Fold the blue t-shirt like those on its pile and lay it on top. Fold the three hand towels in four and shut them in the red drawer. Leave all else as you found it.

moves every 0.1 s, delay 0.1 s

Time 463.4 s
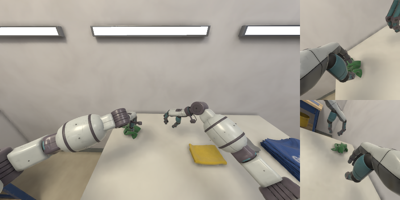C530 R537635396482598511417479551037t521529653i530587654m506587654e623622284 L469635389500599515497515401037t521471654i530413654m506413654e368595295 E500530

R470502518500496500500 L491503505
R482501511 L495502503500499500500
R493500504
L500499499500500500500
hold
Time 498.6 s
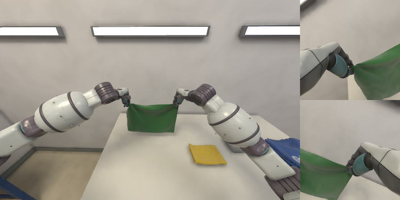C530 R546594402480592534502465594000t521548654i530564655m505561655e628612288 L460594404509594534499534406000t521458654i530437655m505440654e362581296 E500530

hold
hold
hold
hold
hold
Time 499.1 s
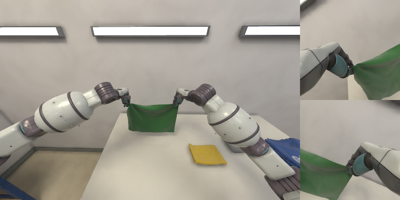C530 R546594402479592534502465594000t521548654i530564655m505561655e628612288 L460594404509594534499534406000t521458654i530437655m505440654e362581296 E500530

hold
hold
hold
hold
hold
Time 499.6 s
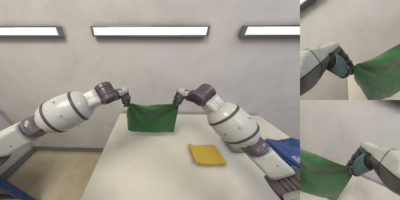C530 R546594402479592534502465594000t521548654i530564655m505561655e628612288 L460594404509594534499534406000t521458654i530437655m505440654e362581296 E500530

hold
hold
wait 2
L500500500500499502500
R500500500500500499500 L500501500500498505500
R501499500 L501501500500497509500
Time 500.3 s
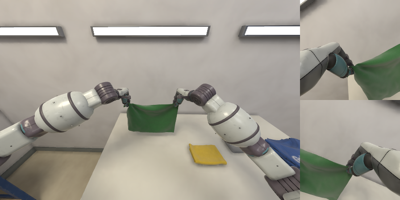C530 R546594402479592534502465594000t521548654i530564655m505561655e628612288 L460594404508594534499534406000t521458654i530437655m505440654e362581296 E500530

R501499500500500499500 L502501500500496511500
R501499500500501499500 L502503500500496512500
R501500500500501499500 L501503500500496512500
R501499500500500499500 L501502500500496512500
R501499500500500498500 L501502500500495512500e513493515
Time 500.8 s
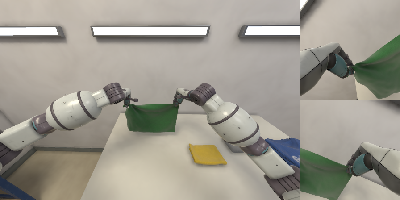C530 R547594402482592534502465594000t521548654i530564655m505561655e628612289 L460595404488593534499534406000t521458654i530437655m505440654e368580303 E500530

L501503500500495512500
L501502501500496512500
R501499500500500499500 L501503501500496512500
L501503500500495513500
R502499499500501499500 L501503500500495513500
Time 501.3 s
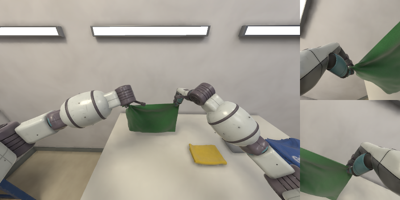C530 R547593402484592534501465594000t521548654i530564655m505561655e628611289 L459596404465588533499534406000t521458654i530437655m505440655e375577310 E500530

R502499500500501499500 L500503501500496512500
R502498500500501498500 L500503501500496512500
L499504500500495512500e514494511
L499503500500496510500e511494509
L499502501500497507500
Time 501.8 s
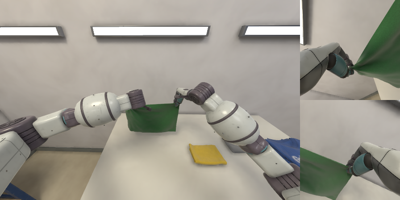C530 R547593402486593534502465594000t521548654i530564655m505561655e628610290 L459598404444578529499534406000t521457654i530437655m505439655e384575317 E500530

R502499500
R502498500500500499500
L497501500500500501500
hold
hold
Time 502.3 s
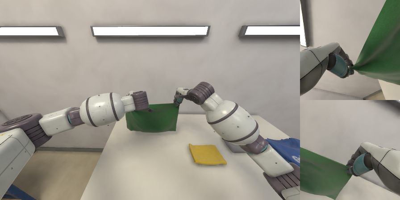C530 R547593402487593534501465594000t521548654i530564655m505561655e628610290 L459598404439574528499535406000t521457654i530437655m505439655e386574318 E500530

hold
hold
hold
hold
hold
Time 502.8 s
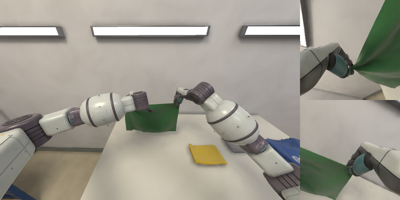C530 R547593402487593534501465594000t521548654i530564655m505561655e628610290 L459598404439574528498535406000t521457654i530437655m505439655e386574318 E500530

hold
hold
hold
hold
hold
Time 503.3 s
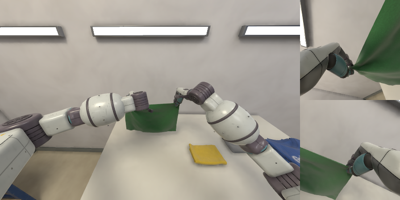C530 R547593402487593534501465594000t521548654i530564655m505561655e628610290 L459598404439574528498535406000t521457654i530437655m505439655e386574318 E500530

hold
hold
hold
hold
hold
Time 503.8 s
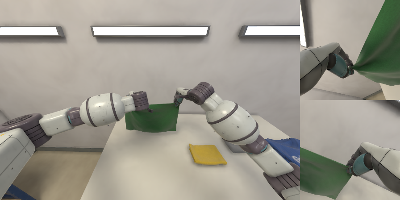C530 R547593402487593534501465594000t521548654i530564655m505561655e628610290 L459598404439574528498535406000t521457654i530437655m505439655e386574318 E500530

hold
R502506500 L498508500
R502513500501500500500 L498516500
R502520501e505507489 L497525500501500500500
R502524501501500500500 L497529501
R502526500502500500500 L497531500501500500500e498512495
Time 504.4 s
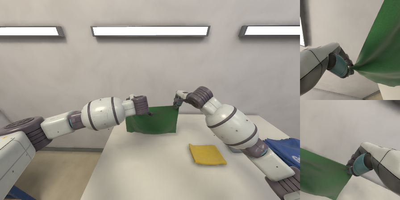C530 R547599402486593535501465593000t521548654i530564655m505561655e628612288 L459605404439574529498535406000t521457654i530437655m505439655e386577318 E500530

R502525499 L498530500501500500500e498512496
R502522499502501500500 L498526499502500500500e498511495
R502522497502500500500 L497525497502500500500e498512494
R502520488504500499500 L497522488503500500500e495512492
R501520478504500499500 L497521478504500500500e492513490
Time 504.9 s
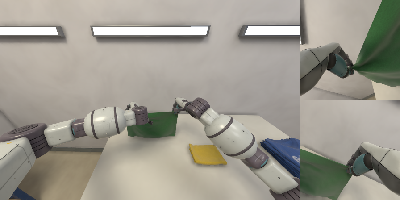C530 R547612401486591538501461592000t521548654i530564655m505561655e629618281 L459619403439573531499538408000t521457654i530437655m505439655e386584315 E500530

R501517474504500500500 L497519474504500500500e491512489
R502516474503500500500 L497517475503500499500e491511489
R502517475503500500500 L497518475502500499500e491511488
R502518476 L497518476502500499500e490511488
R501516477501500500500 L497517476502500498500e491510488
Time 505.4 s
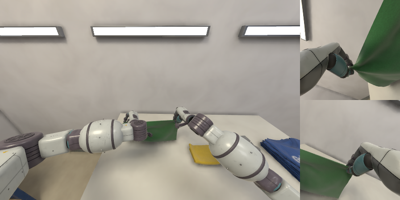C530 R547621388486589544501455589000t521548654i530564655m505561655e634624267 L459628390440572536498544410000t521457654i530437655m505439655e382590310 E500530

R501518477501501500500 L497519476501501498500e491510488
R501518477 L496519477500501498500e491510488
R502520478500500499500 L497520478e492511489
R502520479 L497520479499500498500e493510489
R502520479 L497521479499501498500e492509488
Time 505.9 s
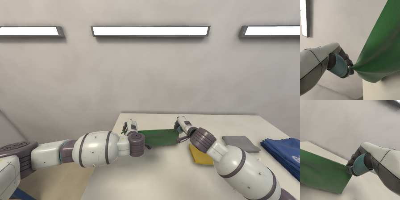C530 R547630376487588546501454589000t521548654i530564655m505561655e637627255 L459638377444573539498546411000t521457654i530437655m505439655e378595304 E500530

R501520478497500500500 L497522478497501498500e492509488
R501521478494500500500 L497523477494501498500e492508488
R502520480493500500500 L497522479493501497500e492506489
R502521483492500500500 L497521482492501497500
R502520490490500500500 L497519490490501496500
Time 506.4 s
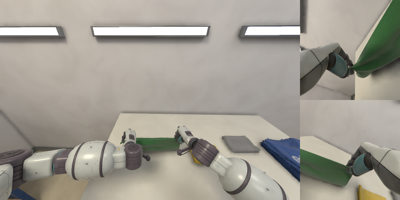C530 R547642364486591539501461592000t521548654i530564655m505561655e640628245 L458649366449579534498539408000t521457654i530437655m505439655e374600298 E500530

R501517499489500500500 L497515499488501496500
R502515508488500500500 L497513506488501495500
R502513512487500500500 L498512510488501495500
R502510513489500499500 L498508511489501496500
R502507512492500499500 L498505510492500497500
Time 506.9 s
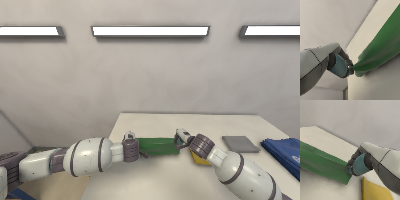C530 R547650365486597519501481598000t521548654i530564655m505561655e638627251 L458657366455588518498519402000t521457654i530437655m505440655e372600296 E500530

L498502506496500498500
R501500502
hold
hold
L499501500
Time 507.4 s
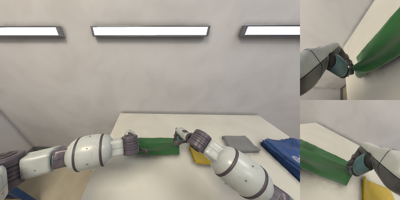C530 R547651367486598515501485599000t521548654i530564655m505561655e636627256 L458657368457589513499514401000t521457654i530437655m505440655e372599297 E500530

hold
R502501502499500500500 L499502501499501499500e497496499
R502503504497500500500 L498503503498503498500e493494498
R502506508495500500500 L498504506497506497500
R501510512493500500500 L497507508495509496500
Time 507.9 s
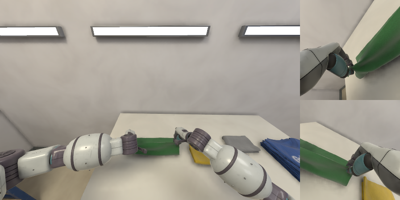C530 R547652368486598512501488599000t521548654i530564655m505561655e636627257 L458658369459590513496512401000t521457654i530437655m505440655e371598297 E500530

R501510515492501500500e493497519 L497507512495511495500
R501512515491501500500e492497520 L498508512495512494500
R502512515490500500500e490498519 L498508512494512494500
R502511516491500500500 L498508513494512494500
R502510516491500500500 L497508514494512494500
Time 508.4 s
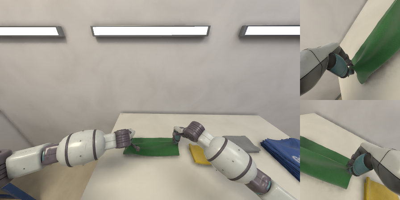C530 R547659375486599496502504600000t521548654i530564655m505561655e632627266 L458662375469595511476504403000t522457654i530437655m505440654e366594293 E500530

R502512516491500500500 L497509513494512494500
R502510517491500499500 L498507514495512494500
R501510517491500499500 L498507515495512494500
R501510517491499499500 L498507515495512494500
R502510517491499498500 L498508515495512495500
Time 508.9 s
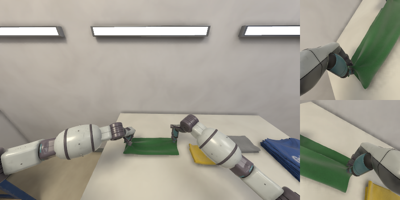C530 R547664383486597480501521598000t521548654i530564655m505561655e624627277 L458667382480598507456497410000t522457654i530437655m505440654e363590293 E500530

R502510518490500498500 L498508515495512495500
R502511518490500498500 L498507516495512494500e501490507
R502511519490500498500 L498508516494512494500
R502511519488500499500 L497509515494511494500
R502510517489499499500 L498508513495510495500
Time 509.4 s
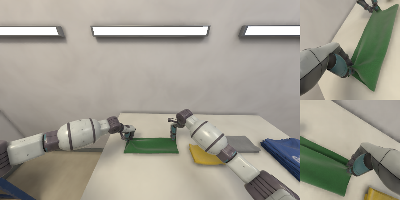C530 R548670392489592461501539592000t521548654i530564655m505561655e614624289 L458671390489599500437493423000t523457654i530436655m505441654e364586296 E500530

R501508513491499499500 L497507511496508496500
R502505509494500499500 L498504507497505497500
L498501503
hold
R502500500
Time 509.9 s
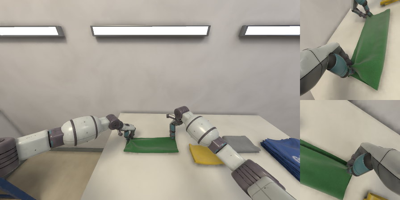C530 R548673396490586450501550587000t521548654i530564655m505561655e606621299 L458674393494600495429492430000t523457654i530436655m505441654e368586299 E500530

hold
hold
Rt505538482i498474487m502488493 L498500500500501499500t503461482m502510494
Rt503527488i499483492m502495495 L498500500t501472489i499515493m501501497
Rt501506496i499501498m501509499 Lt499496497i500494499m500486501
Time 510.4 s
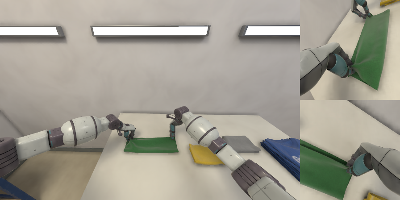C530 R548673396490586451501550587000t522549654i531564655m505561655e606621299 L458674393495600495428493431000t524457654i530436655m507441654e367586299 E500530

Rt500490499i499513499m501518501 Lt498513499i500480500m499480501
Rt500486500i500517500m500516500 Lt498517500i500480501m500476501
Rt500485501i500513499m500511500 Lt498518500i500482498m500482499
Rt500493501i500505500m500503500 Lt499507500i500493499m500492500
Rt500499500i500499500 Lt500501500i500499499
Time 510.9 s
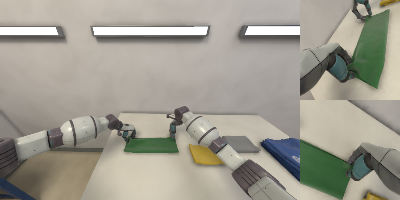C530 R548673396490586451501550587025t521536653i530582654m506580654e606621299 L458674394495600495428493431039t521472653i530412654m506413654e367586299 E500530

hold
Ri500498500 Li500502500
Rt500501500
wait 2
R500498503 L500495500
R500497506501500500500 L499489500501500499500
R501494510503500500500 L498483500
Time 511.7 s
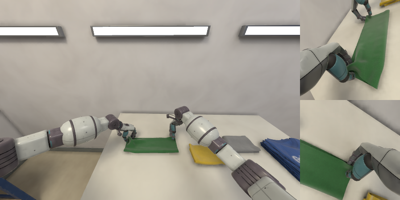C530 R548673397490586451501550587022t522537653i530579655m506580655e606621299 L458673393495600495428493431038t521471653i530413654m506413655e367585299 E500530

R501492511503500500500 L498482499501500499500e493490497
R501489509504500499500 L499480500501500499500e494489498
R502488505506500499500 L500480500501502498500e494491498
R503487502508500499500 L502482499501504498500
R504485501509499499500 L503484498501505499500
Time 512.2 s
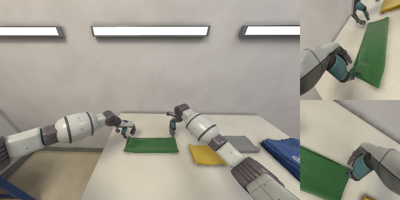C530 R549668402491590457502543590022t522537653i530579655m506580655e607619300 L458663394497600498427497431038t521471653i530413654m506413655e364581298 E500530

R504481500510499499500 L505483498501506499500
R505480499510500499500e517496489 L505484498500506499500
R506479499510500499500 L507486497500506499500
R507476500510500499500 L509486497500505499500
R506481498508500499500 L508491496500504500500
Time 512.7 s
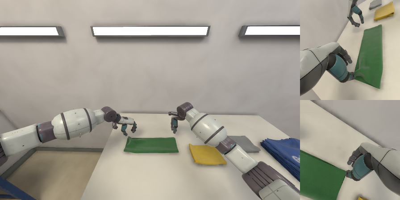C530 R551658403493597475502525597022t522537653i530579655m506580655e615618295 L460655393499600500420499440038t521471653i530413654m506413655e363578298 E500530

R504486499505499499500 L506493498500504500500
R502492500502499500500
R501497500501500500500
R500500500
hold
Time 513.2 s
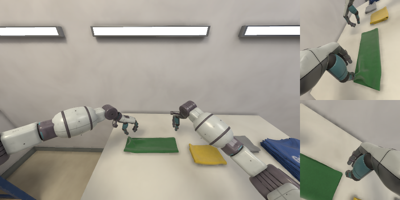C530 R553651403495598483501517599022t522537653i530579655m506580655e619618292 L463652392499600500417499444038t521471653i530413654m506413655e363578299 E500530

R501499499t500498500i500502500m500502500 L501499499t500502500i500498500m500498500
R507497495501500500500t500494500i500506500m500505500 L505500498500502499500i500497500
R514493489503500500500t500493500i500507500m500507500 L510500498501504499500
R524488482505500500500 L516500496501506500500
R531485476506500500500 L521500494500508500500
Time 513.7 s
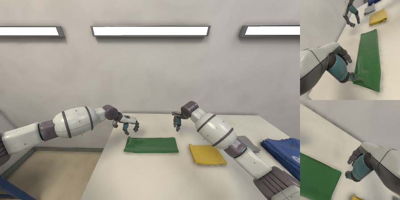C530 R556650400495599486501515599032t521532653i530584655m506584655e622617289 L465652391500600500416501446042t521473653i530411654m506411655e364578299 E500530

R534483474507500501500 L523502494500510500500
R533484473506500501500 L522503495500510499500
R532484473506500500500e537484463 L521503495500509499500e511503510
R532484473506500500500 L519503496500509499500e511502510
R532484472506500500500 L519502496500509499500
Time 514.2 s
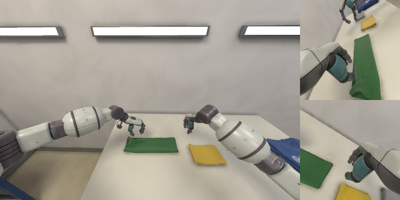C530 R573641387495600498502502600037t521530653i530587655m506587655e641613270 L476653388501600501408501461042t521473653i530410654m506411655e370581304 E500530

R532485471506500500500 L519504495500509500500
R531485471506500500500 L519504496500508500500
R531486470506501501500 L519504496500508500500
R530486470505502501500 L519505496500507500500
R530486471504502501500 L519505496500506500500
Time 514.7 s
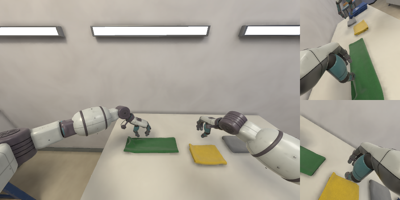C530 R590633372495599511502489599037t521530653i530587655m506587655e659598246 L487654386502600501403502477042t521473653i530410654m506411655e377583309 E500530

R526488474504501501500 L517506497500505500500
R522490478503501500500 L514506497500504500500e510502506
R519491481503501500500 L512506497500503500500e509501505
R517491483503501500500e513418487 L511504499500503500500e508502504
R513493485502501501500e507410497 L509504499500503500500e507503504
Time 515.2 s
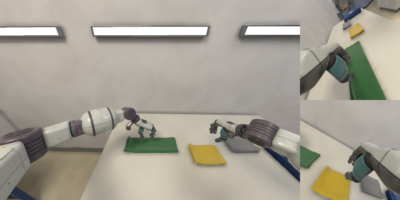C530 R604626359495598519505481598037t521530653i530587655m506587655e672568228 L495657384502600500401502486042t521473653i530410654m506411655e383586313 E500530

R511494487501501501500e500419502 L508505499500502500500
R512493487502501500500e496436498 L507504499500502499500
R514494484502500500500e494447492 L508504498500503499500
R520492477503501501500 L511508497500504500500
R526489470504502501500 L513509497500505501500
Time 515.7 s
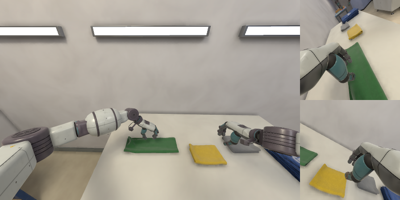C530 R611623351495597523506477597037t521530653i530587655m506587655e672529226 L500660383503600500400503491042t521473653i530410654m506411655e387588314 E500530

R527487466505502501500 L511507498501506500500
R526489465504502501500 L508510498500505500500
R525491465504502500500 L505511499500504500500
R524492466504502500500 L502510501500503500500
R522494466505502501500 L500511500
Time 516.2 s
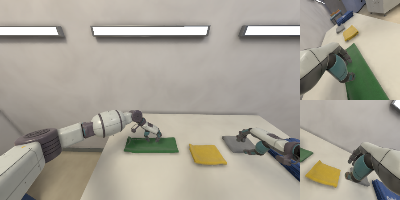C530 R624616334495595532510469594037t521530653i530587655m506587655e667510205 L505665382503600500400503500042t521473653i530410654m506411655e392591316 E500530

R521494465505503501500 L500511500
R520494464504503501500 L500511500
R520494464504502501500 L500511500
R517496468504502501500 L500511500e502501500
R513497474503502501500 L500508500
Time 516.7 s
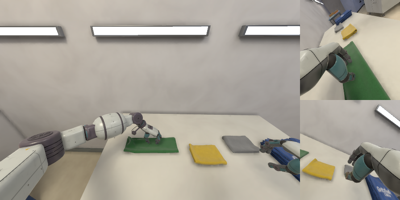C530 R636612315495591541515460590037t521530653i530587655m506587655e660512177 L505671382503600500400503501042t521473653i530410654m506411655e394595316 E500530

R508499484501501501500 L500505501
R504500494
R501500501500500500500
hold
hold
